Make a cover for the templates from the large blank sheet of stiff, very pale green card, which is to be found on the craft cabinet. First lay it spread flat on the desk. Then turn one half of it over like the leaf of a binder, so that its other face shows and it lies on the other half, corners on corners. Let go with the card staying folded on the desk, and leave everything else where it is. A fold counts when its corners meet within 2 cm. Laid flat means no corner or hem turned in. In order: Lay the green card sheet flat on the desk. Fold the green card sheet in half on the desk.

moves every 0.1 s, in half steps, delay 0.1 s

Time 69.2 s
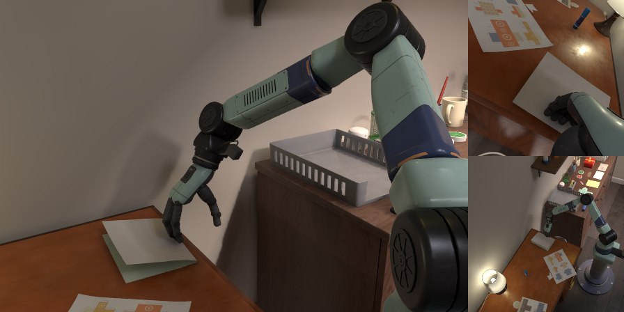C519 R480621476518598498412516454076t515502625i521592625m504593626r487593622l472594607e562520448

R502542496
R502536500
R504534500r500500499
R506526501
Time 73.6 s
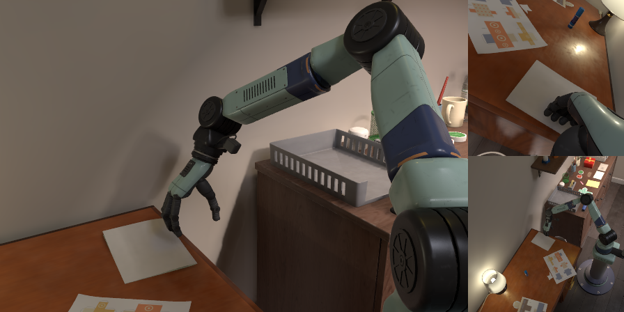C519 R478618481518598497411516456076t515502625i521592625m504592626r487593621l472594607e562520447

R455508584
R464518569500498500500
R474528551
R483538530
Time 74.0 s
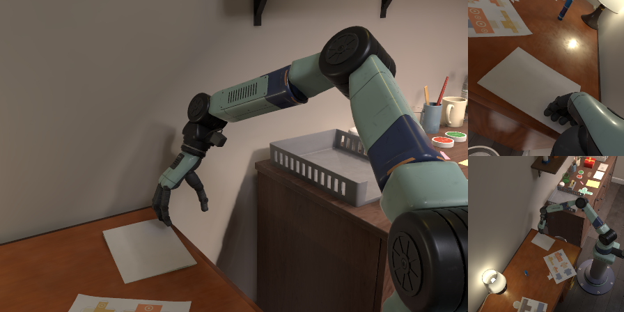C519 R471619494518598497412515456076t515502625i521592625m504592626r487593621l472594607e553530452

R492542515
R496542504
R500536500
R502534500
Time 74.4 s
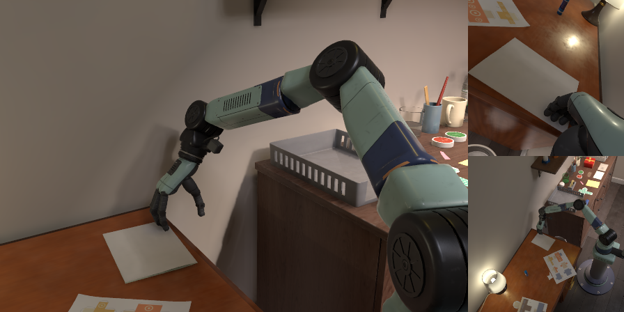C519 R469624496517598497412514455074t515502625i521592625m505590624r487593621l472594607e550536455

Rm499503502
R506522501m498504502r500501500
R508510501i500502500m498505503
R508494501m497506503r500502500
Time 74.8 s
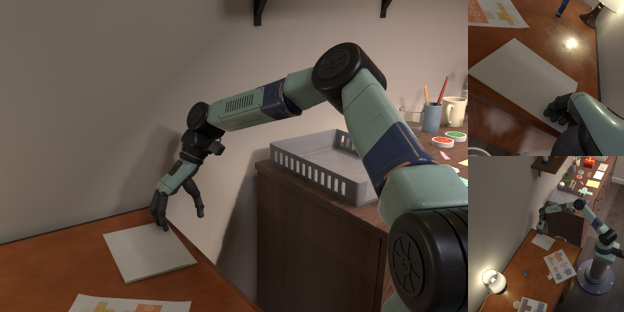C519 R469625496515599497412512455073t515502625i521591625m505589624r487592621l472594607e551537455

R508478501i500502500m497506503e499484494
R506466501m497505502e501480492
R504458502i499500500r500499500e503478492
R502464502i500499500m501499499
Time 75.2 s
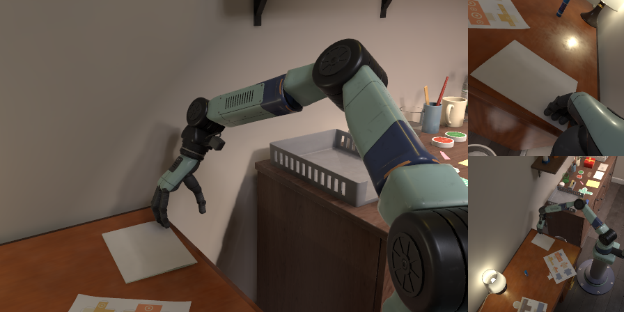C519 R470622497517598497412514455077t515502625i521593625m503595627r487594621l472594607e551535455

Rm502497499
Rm502497499
hold
hold
